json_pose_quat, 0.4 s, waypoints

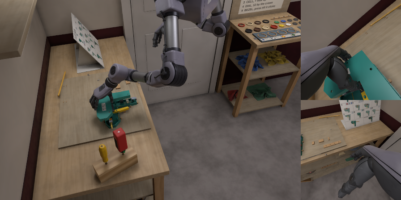R 222 -64 1049, -37 43 -82, 92 6 -39, 96, tips 15 -12 123, 26 105 124, 5 106 125, -16 106 122, -40 102 103. L 287 494 959, 0 1 -100, -73 -68 -1, 76, tips 15 -3 125, 25 -94 126, 5 -94 125, -15 -93 121, -37 -91 109. Base. Camera -431 1170 1846, 39 -62 -68, -87 -50 -4
{"right": {"position": [0.222, -0.064, 1.049], "rotation": [0.299, -0.686, -0.663, -0.018], "gripper": 0.096, "thumb": [0.015, -0.012, 0.123], "index": [0.026, 0.105, 0.124], "middle": [0.005, 0.106, 0.125], "ring": [-0.016, 0.106, 0.122], "little": [-0.040, 0.102, 0.103]}, "left": {"position": [0.287, 0.494, 0.959], "rotation": [0.005, -0.917, 0.398, 0.001], "gripper": 0.076, "thumb": [0.015, -0.003, 0.125], "index": [0.025, -0.094, 0.126], "middle": [0.005, -0.094, 0.125], "ring": [-0.015, -0.093, 0.121], "little": [-0.037, -0.091, 0.109]}, "base": [0.000, 0.000, 0.000]}

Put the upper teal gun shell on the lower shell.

{"right": {"rotation": [0.299, -0.686, -0.663, -0.019]}, "left": {"position": [0.269, 0.468, 0.939], "rotation": [0.001, -0.916, 0.400, 0.001], "gripper": 0.061, "thumb": [0.014, -0.024, 0.124], "index": [0.024, -0.087, 0.127], "middle": [0.005, -0.085, 0.125], "ring": [-0.015, -0.088, 0.122]}}
